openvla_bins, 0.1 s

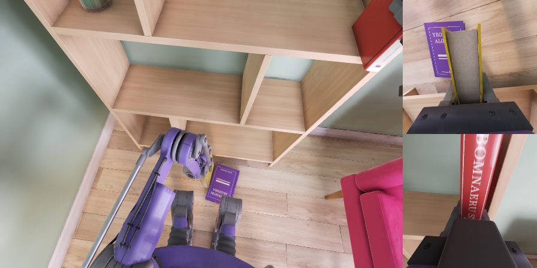R 408 -252 387, 14 -82 56, 99 13 -6, 32. L 30 204 1130, 10 52 85, -96 -17 22, 32. Head 8 64. Camera 1269, 0 -44 -90

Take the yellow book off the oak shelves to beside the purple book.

128 128 128 128 128 128 0 134 129 127 128 126 122 0 128 128
